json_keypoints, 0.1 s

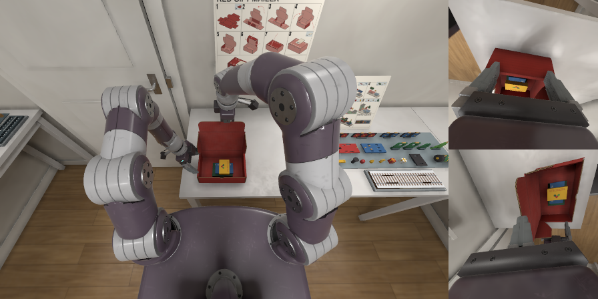R 478 -11 305, 27 0 -96, -96 -1 -27, 0. L 404 138 81, 0 -39 -92, 100 0 0, 94. Base. Head 0 57. Camera 10 0 810, 54 0 -84, 0 -100 0
{"right": {"points": [444.9, -11.1, 420.6, 487.3, -11.4, 307.9, 468.1, -11.5, 302.4]}, "left": {"points": [404.3, 185.1, 192.0, 461.3, 138.2, 81.6, 347.4, 138.7, 81.4]}, "base": [0.0, 0.0, 0.000], "head": [-0.001, 1.000]}

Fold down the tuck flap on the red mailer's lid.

{"right": {"points": [448.4, -11.1, 420.0, 491.7, -11.4, 307.6, 472.5, -11.5, 302.0]}, "left": {"points": [403.6, 183.0, 183.1, 460.9, 138.3, 71.9, 346.9, 138.5, 71.5]}, "base": [0.0, -0.1, 0.000]}
